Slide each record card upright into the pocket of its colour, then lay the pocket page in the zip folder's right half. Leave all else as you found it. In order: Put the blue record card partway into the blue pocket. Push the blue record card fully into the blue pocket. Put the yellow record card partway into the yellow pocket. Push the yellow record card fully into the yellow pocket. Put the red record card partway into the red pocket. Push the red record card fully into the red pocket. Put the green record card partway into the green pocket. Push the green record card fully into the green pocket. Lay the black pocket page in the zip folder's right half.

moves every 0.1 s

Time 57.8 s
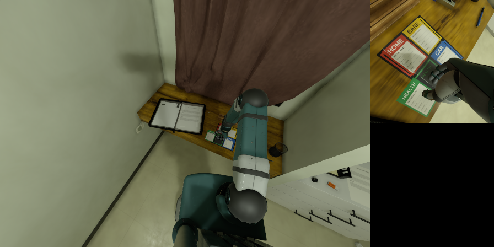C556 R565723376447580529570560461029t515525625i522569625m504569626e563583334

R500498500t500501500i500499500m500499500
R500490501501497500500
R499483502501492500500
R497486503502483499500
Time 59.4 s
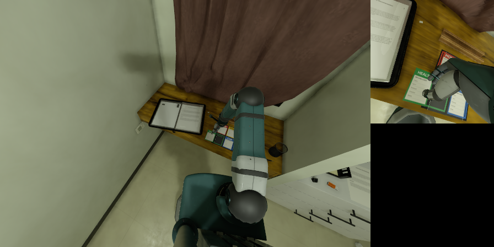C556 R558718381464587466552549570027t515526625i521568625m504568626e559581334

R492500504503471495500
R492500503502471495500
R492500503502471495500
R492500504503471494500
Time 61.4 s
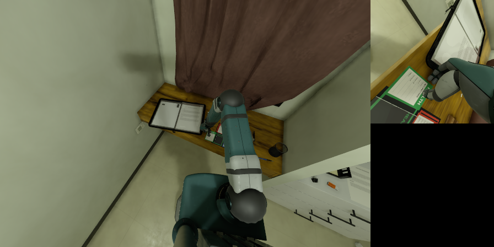C555 R548726386554584505426544551027t515526625i521567625m504568626e544587337

hold
hold
R501501499i500502501
R502500499i500503501
R506500498
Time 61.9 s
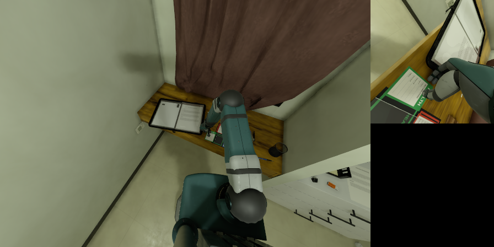C555 R548726386554584505426544551027t515526625i521566625m504568626e544587337

R512501497499501499500i500503501
R515501496497501499500
R515501496494501499500i500503501
R515501496492501499500
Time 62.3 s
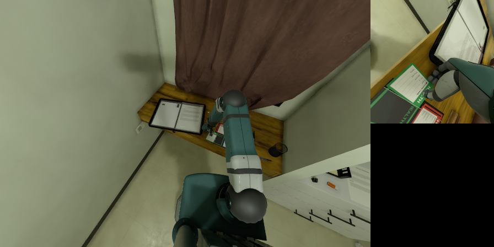C555 R553726385555584500427548549027t515526625i521567626m504568626e547587337

R516501495491501500500
R516501494493501500500i500503500
R516501493496501500500
R516501493498501500500i501504500
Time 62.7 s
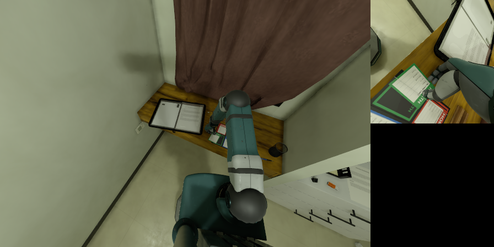C555 R559726382555583492428552546027t515526625i521567625m504568626e550587337

R514501493497501500500
R507500492490502501500
R499499490482503502500
R495498490478504502500i500502501
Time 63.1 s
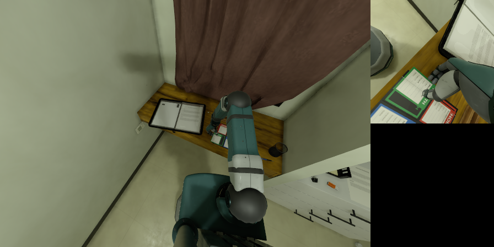C555 R560725378554581476429559538028t515526625i522570625m504568626e552589337

R494499491479504501500
R501500492487502501500i500498500
R508501493
R513501493i500498500
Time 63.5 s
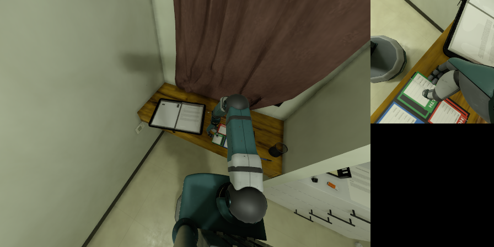C555 R562725374552576462429564531027t515526625i521569626m504567625e552594339

R513501494
R507501496
hold
Rm499502500
hold
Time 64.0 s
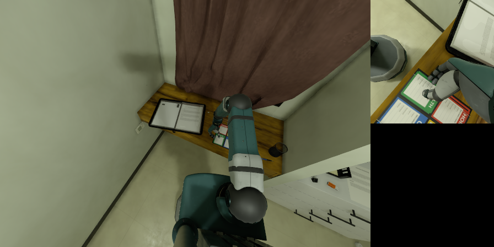C555 R564725373552577462429563531027t515526625i521568626m504566625e555593338

R500500500
R498499502
R494497503m500503501
R492497504500499500500
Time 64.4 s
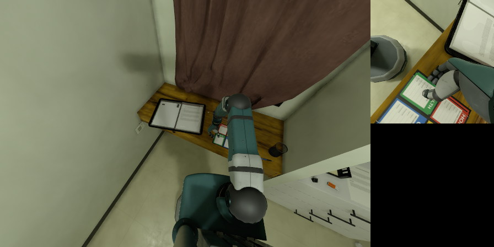C556 R563724374552576462429564531028t515526625i521568626m504569625e554593338

R491498504m501500500
R494501503
R499504500m500498500
R506503497m500499500
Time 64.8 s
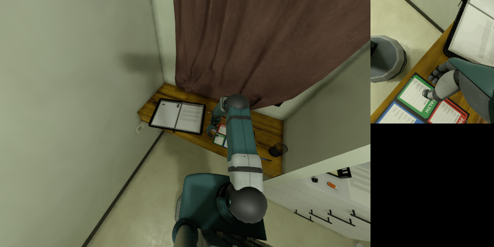C556 R561725374553576463429564530027t515526625i521568626m504567625e552594339

R510501495
R512501494
R511501495
R507500497
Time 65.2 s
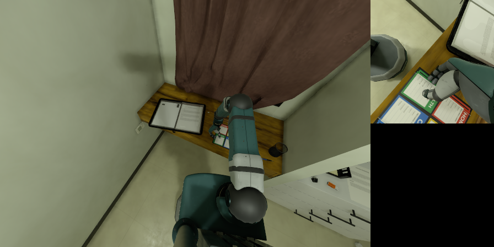C555 R566725372552577463429563530027t515526625i521568626m504567625e555593338

hold
hold
hold
R498491502501499500500
R499483506504499500500
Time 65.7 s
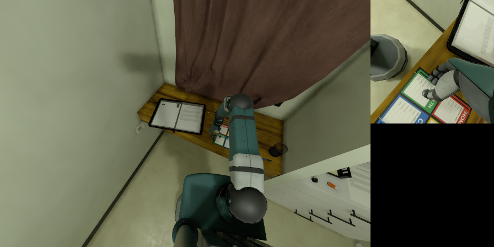C556 R566724372552577463428563530027t515526625i521568626m504567625e555592338

R510483511513500499500
R523489515522501497500
R531493516527502496500
R533496516528502494500
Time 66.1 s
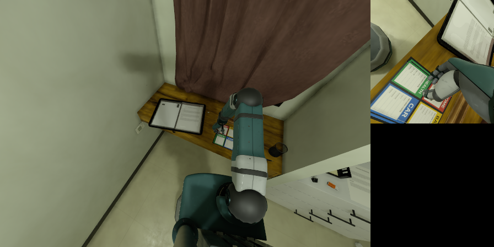C555 R574719379555582485431555548027t515526625i521568626m504568625e559582334

R533498516528502493500
R533499516528502492500
R533500517528501491500
R533501517528501489500
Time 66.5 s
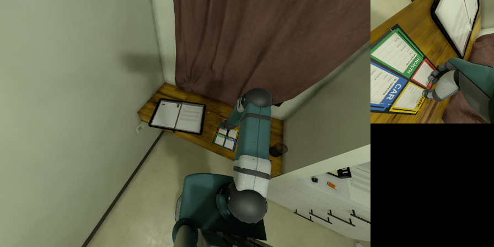C555 R588718388564575516438538569027t515526625i521568626m504568625e566582333

R532504519526501489500
R530507521523502490500
R523511520515501493500
R514512517507501496500
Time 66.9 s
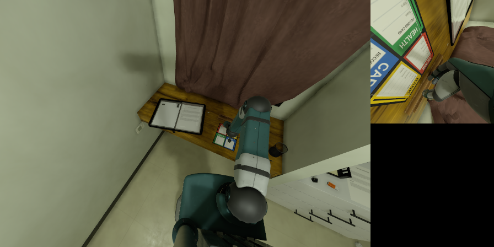C556 R600719397573558536444522580027t515526625i521568626m504568625e572595335

R506508510
hold
R500501501
R500501500500500500500
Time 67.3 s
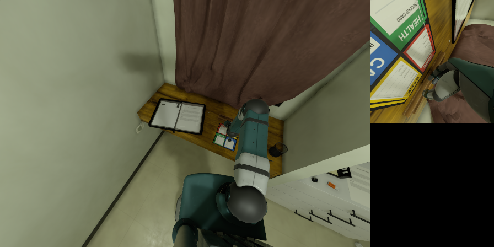C555 R602721400574556537444521580027t515526625i521568626m504568625e573598336

R500501501
R501505503
R502510506
R501512505
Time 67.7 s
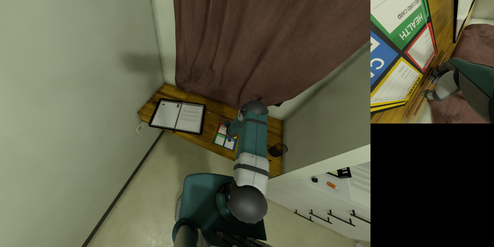C555 R602724401574556537444521580027t515526625i521568626m504568625e573601336

R500511502
R498506498
R497502494
R495500488
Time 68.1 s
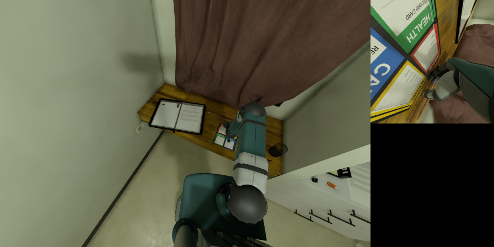C556 R602727401574556537444521580027t515526625i521568626m504568625e573603336

R492500483i500499499
R491500481500499500500
R491500480
R492500480
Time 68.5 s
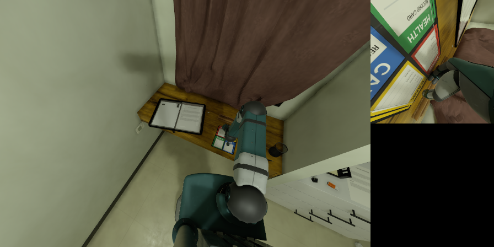C556 R598727393574556537444521580027t515526625i521567625m504568625e572601336

R492498482t500504500i500497500m500497500
R494490487500498498500t500505499i500499500m500499500
R495483489499496495500t500509498i500496499m500497499
R490485478496490488500t500508498i500496499m500497499
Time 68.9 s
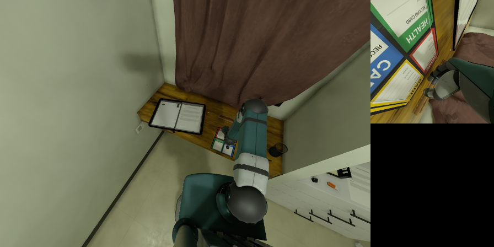C556 R595723386574554540442523578020t515531624i521565625m504566625e572597336

R483491465494484482500t500499501i500499501m500498500
R479495457493481478500t500499500i500501500
R479497455494481477500t500496501i500503501m500501501
R480498455494481476500i500500501
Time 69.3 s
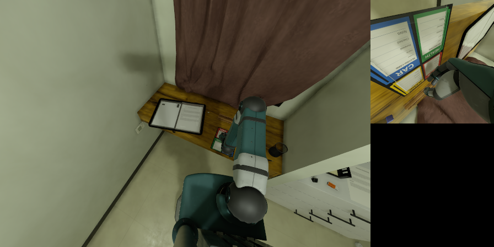C555 R587719370576535555435548559017t515532624i521564625m504564625e568595336

R480498455494480476500i500500501
R481498455494481476500i500499500
R482499456495481476500
R484502458495481476500
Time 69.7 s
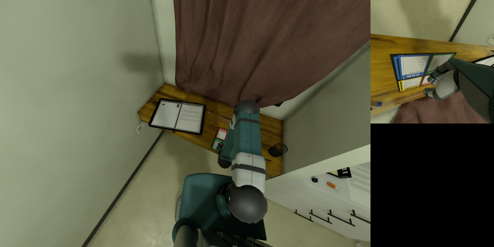C555 R578717352566515574443574535019t515530624i521564626m504565626e566603338

R487505461496482475500t500499500
R490509464497483474500
R492512467497484474500
R495519476495486477500
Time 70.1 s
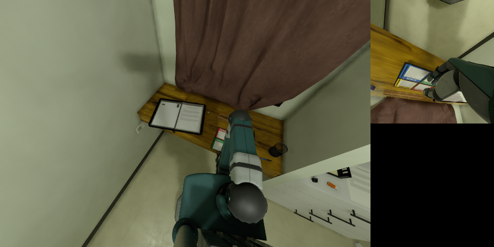C556 R572720336547499588468593518020t515529624i521564626m504565626e565621339

R498525486493488480500
R501526496492491486500
R502523502493495493500
R502514504495498497500
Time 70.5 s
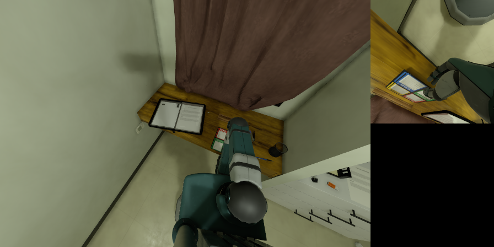C555 R571731334534499594487599506020t515529624i521564626m504565626e567631337

hold
hold
hold
R502500507
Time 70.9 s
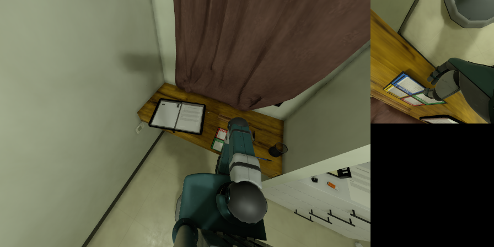C555 R571732334533501594488599503020t515529624i521564626m504565626e567631337

R505500514t500501500i500499500m500499500
R505499516t501507499i500495499m500497499
R504499514t500503500i500497500m500497500
R503500508t501509498i500493498m500496499
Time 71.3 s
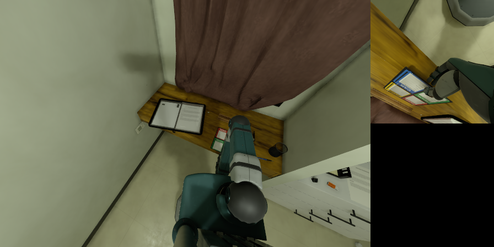C556 R573732340533501594488599503013t516533624i521561625m504562625e567627337

Rt499498500i500501500m499500500
R500500500t500507498i500495499m500498499
Rt499500501i500499501m500496500
Ri500498501
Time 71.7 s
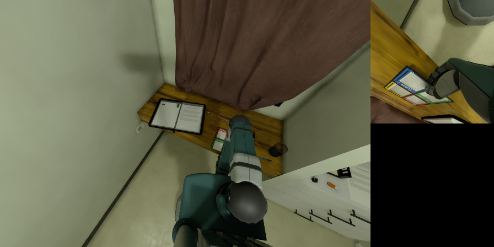C555 R573732341533501594488599504006t515537623i521557625m504560625e567626337

Rt500495502i500497501m500496501
Ri500495500m500496500
Ri500494500m500495500
Rt500502499i500498499m500499499
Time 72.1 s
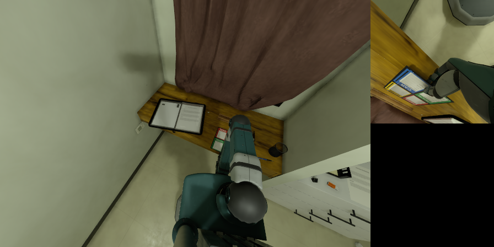C556 R573732341533501594488599503006t515533625i521553626m504555625e567626337

Rt501511497i499496498m500498499
Rt502520493i499490495m500496497
Rt503528488i498484492m501492496
Rt503527488i498482491m501490495
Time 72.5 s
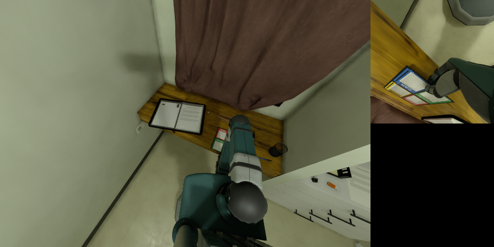C556 R573732341533501594488599503000t516539623i523551625m504554625e567627337

hold
hold
hold
R501496500502500500500
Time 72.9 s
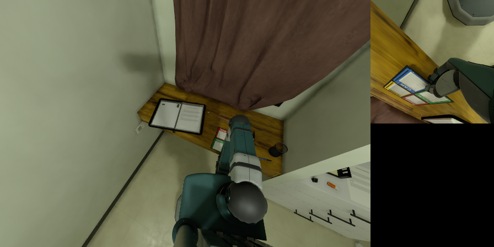C556 R573732341533500594488599504000t516539623i523551625m505554625e567626337

R501490500504500499500
R500484500506500499500
R500479500507500498500
R499475501508500498500
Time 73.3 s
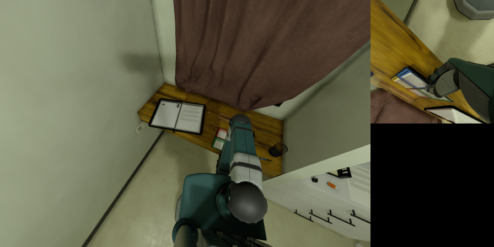C556 R574724341534492594490599512000t515538624i523551624m505554624e568625337

R498474503509499498500t504527487
R495477507509498498500
R492482510507497498500
R489488513504495499500
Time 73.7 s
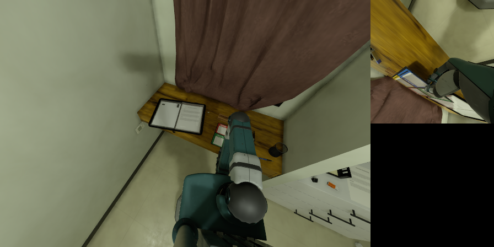C556 R571714344530482594492597522000t516538624i523551624m505553624e565622338

R486493516501494499500
R483497520500493500500
R480498524500493500500
R477498528500492500500
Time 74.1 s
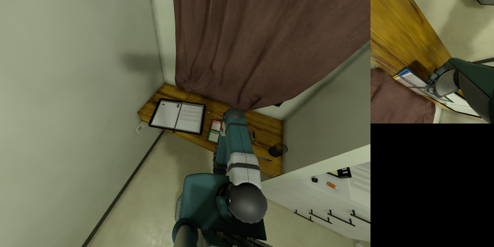C556 R563713353520482596490597521000t516538624i523551624m505553624e558617340

R474498531499492500500
R471497534498491500500
R468497537499491500500
R466497540499491500500
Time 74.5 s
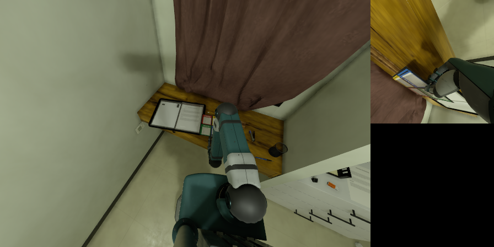C556 R550712369508483598487598518000t516538624i523551624m505553624e547609341

R464496542498491500500
R464496542498492500500
R464496542498492500500t505528487i496483491
R466497539498493500500
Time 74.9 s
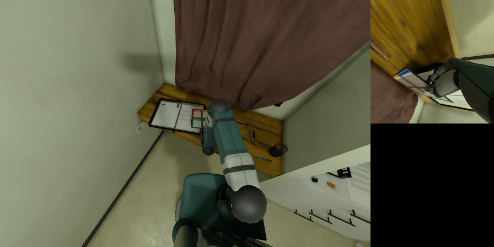C556 R534711387496486599486598513000t516538624i523551624m505553624e537601340

R469497535498494500500
R474497529499495500500
R480497523
R486498515499498500500
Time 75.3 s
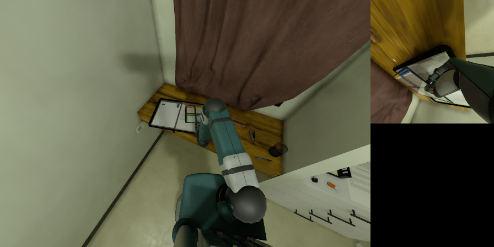C556 R524710399491488599485598511000t516538624i523551624m505553624e531599338

R491499509
R496499504500499500500
hold
hold
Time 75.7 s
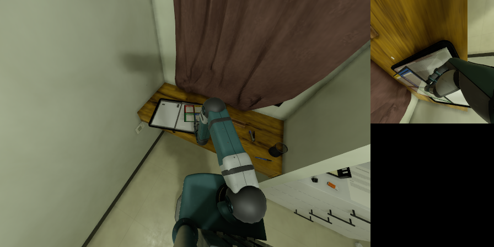C556 R522710400490489599485598510000t516538624i523551624m505553624e530598338

hold
hold
R499503500497500499500
R498505500492499498500
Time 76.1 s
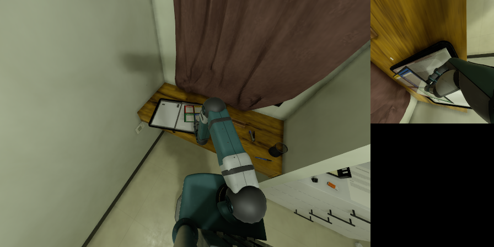C556 R522711400489492599486599506000t516538624i523551624m505553624e530598338

R498506500490499498500
R498508500488500498500t504522491i497487494m500494497
R497510501486500497500t501508498i499495498m500498499
R497510502483499496500t500499500i501501500m500501500
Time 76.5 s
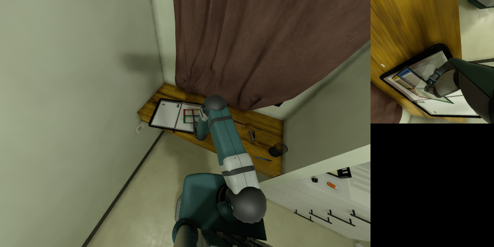C556 R521715400489512599490599487000t516537624i522551625m505553624e530594337

R498508502479500496500t500497500i501503500m500503500
R498506503477500495500t500495500i501505500m500505500
R494506505476499495500t500492500i500511500m500509500
R489506506476498495500t500495500i499512500
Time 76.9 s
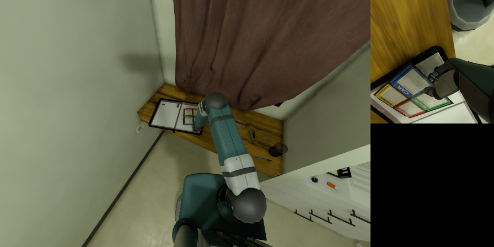C555 R519720402490544589497589455014t516531624i523560625m505561625e529589336

R485505506478498495500i499510500m499504501
R483504505479497495500i498503501m499501501
R482503504481497495500i499499500
R484503503483497496500i499497500
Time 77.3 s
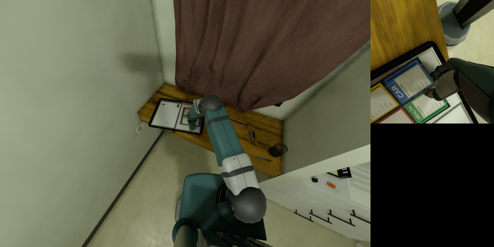C556 R512722404490569572506572431020t516530624i521565625m504564626e526592336

R489503501487498496500
R493501499490499497500
R496500496493499498500
R498501493i500499500
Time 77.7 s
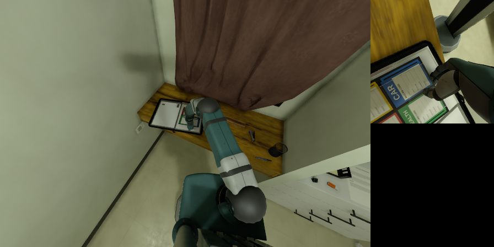C556 R509723402492578562510562422019t516530624i521564625m504564626e523597336

R499500490499499500500
R499499490
R499499493i500499500
hold
